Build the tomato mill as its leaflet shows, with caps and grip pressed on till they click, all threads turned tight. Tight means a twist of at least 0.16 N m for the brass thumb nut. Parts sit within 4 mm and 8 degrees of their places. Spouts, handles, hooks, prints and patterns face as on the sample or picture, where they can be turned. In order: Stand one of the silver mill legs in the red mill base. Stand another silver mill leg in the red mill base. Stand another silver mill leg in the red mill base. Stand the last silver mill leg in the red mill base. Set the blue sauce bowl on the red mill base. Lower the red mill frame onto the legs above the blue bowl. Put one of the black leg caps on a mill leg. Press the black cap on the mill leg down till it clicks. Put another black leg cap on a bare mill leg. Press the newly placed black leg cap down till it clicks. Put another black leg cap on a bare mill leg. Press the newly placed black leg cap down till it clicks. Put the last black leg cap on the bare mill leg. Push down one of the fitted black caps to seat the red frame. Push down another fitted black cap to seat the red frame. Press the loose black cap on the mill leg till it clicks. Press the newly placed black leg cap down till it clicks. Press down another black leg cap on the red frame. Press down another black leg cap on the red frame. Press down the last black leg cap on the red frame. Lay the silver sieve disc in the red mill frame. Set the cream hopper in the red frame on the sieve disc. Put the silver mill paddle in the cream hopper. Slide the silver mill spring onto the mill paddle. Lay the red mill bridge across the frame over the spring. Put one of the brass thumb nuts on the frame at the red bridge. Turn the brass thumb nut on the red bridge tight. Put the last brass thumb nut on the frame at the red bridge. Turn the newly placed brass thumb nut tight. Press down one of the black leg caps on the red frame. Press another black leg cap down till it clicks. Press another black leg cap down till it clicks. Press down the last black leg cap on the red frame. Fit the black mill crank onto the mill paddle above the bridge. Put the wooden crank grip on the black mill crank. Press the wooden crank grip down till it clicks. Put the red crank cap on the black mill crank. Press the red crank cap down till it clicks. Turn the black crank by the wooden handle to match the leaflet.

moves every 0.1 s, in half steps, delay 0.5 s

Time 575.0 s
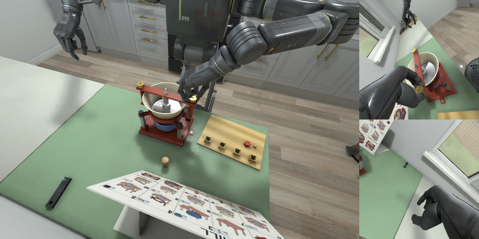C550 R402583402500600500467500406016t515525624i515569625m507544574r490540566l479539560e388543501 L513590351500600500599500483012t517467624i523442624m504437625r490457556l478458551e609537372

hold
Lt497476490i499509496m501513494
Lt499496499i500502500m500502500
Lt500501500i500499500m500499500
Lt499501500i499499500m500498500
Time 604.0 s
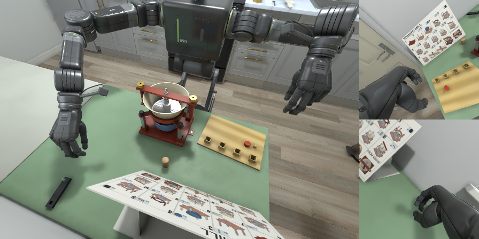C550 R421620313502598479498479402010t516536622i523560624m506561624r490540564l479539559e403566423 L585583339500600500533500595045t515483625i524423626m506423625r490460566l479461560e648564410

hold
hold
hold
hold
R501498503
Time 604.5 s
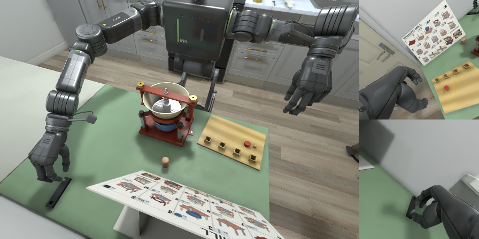C550 R408629298495595470482470406019t515530624i524564625m506564625r490540566l479539560e414574412 L585583339500600500533500595045t515483625i524423626m506423625r490460566l479461560e648564410

R501498503500504500500
R501498503500508500500
R502498501500516500500
R502500501500526500500e513490489
R502500501500534500500
R502500501500540500500
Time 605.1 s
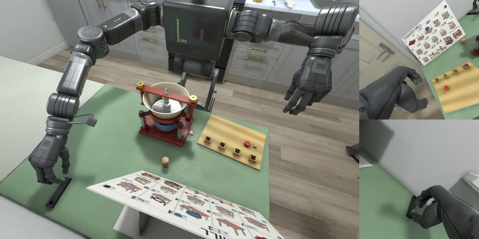C550 R408630297494595470482469407019t515530624i524564625m506564625r490540566l479539560e415575412 L585583339500600500533500595045t515483625i524423626m506423625r490460566l479461560e648564410

R503500499498542499500
R503500499498542499500
R503500499499542502500
R503500499499542502500
R504500500500542500500
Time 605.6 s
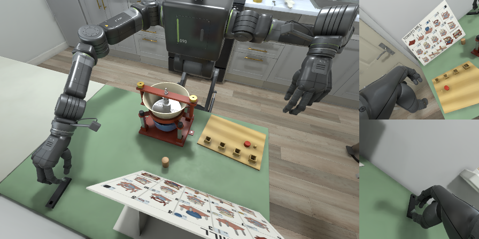C550 R408630297490595472467470411019t515530624i524564625m506564625r490540566l479539560e417574410 L585583339500600500533500595045t515483625i524423626m506423625r490460566l479461560e648564410

R503500499500542500500
R501500498500540500500
R502500501500532500500
R501500505500522500500e604516474
hold
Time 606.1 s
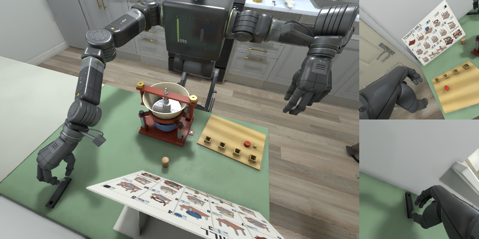C550 R409631297480595476439469427019t515530624i524564625m506564625r490540566l479539560e426575404 L585583339500600500533500595045t515483625i524423626m506423625r490460566l479461560e648564410

hold
R497496505
hold
hold
hold
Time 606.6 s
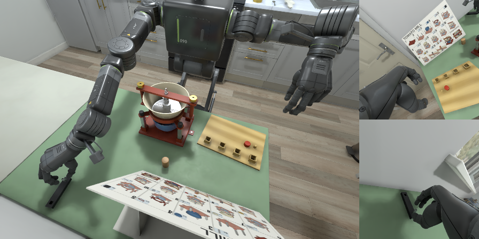C550 R409631296475595483420470448019t515530624i524564625m506564625r490540566l479539560e448579396 L585583339500600500533500595045t515483625i524423626m506423625r490460566l479461560e648564410

hold
R499496502500496500500
R498496503500490500500
R496496507500480500500
R497496510500472500500
R498496508500466500500
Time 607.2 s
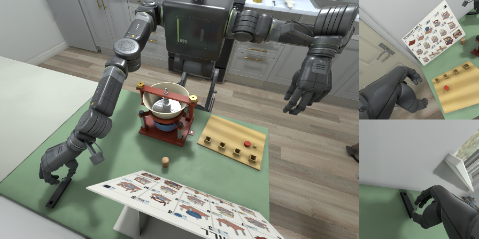C550 R409631297474595483420469449019t515530624i524564625m506564625r490540566l479539560e451579396 L585583339500600500533500595045t515483625i524423626m506423625r490460566l479461560e648564410

R499496506500464500500
R499496506500462500500
R499496506498462499500
R497494505498462499500e453490528
R496496507498462499500
